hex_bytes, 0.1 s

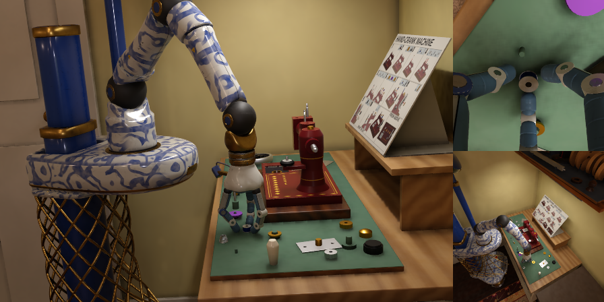R 14 456 1175, 0 100 0, 97 0 23, 31, tips 0 -24 146, 20 12 146, -20 11 146. Base. Camera 482, -2 23 97, 100 7 0

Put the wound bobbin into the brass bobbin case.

800800800800800800C348008008008008008007F38027FA800800800
